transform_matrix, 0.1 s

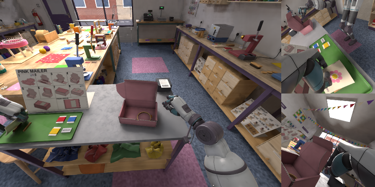R 617 -147 139, 68 40 -62, 54 30 78, 0, tips 20 48 154, 25 63 155, 9 54 93. L 552 715 70, 0 24 -97, -3 97 24, 0, tips 25 -49 133, 27 -69 134, 9 -56 79. Base. Head 0 42. Camera 198 0 602, 74 0 -67, 0 -100 0
right matrix: -0.498 0.543 0.676 0.617 0.867 0.300 0.397 -0.147 0.013 0.784 -0.620 0.139; gripper: 0.000; thumb: 0.020 0.048 0.154; index: 0.025 0.063 0.155; middle: 0.009 0.054 0.093
left matrix: -1.000 -0.028 0.003 0.552 -0.027 0.971 0.238 0.715 -0.010 0.237 -0.971 0.070; gripper: 0.000; thumb: 0.025 -0.049 0.133; index: 0.027 -0.069 0.134; middle: 0.009 -0.056 0.079
base: 0.000 0.000 0.000
head: 0.000 0.733

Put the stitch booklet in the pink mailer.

right matrix: -0.498 0.543 0.676 0.617 0.867 0.300 0.397 -0.147 0.013 0.784 -0.621 0.139; gripper: 0.001; thumb: 0.021 0.051 0.154; index: 0.025 0.064 0.155
left matrix: -1.000 -0.028 0.002 0.552 -0.026 0.972 0.235 0.718 -0.008 0.235 -0.972 0.095; thumb: 0.028 -0.057 0.129; index: 0.028 -0.063 0.131
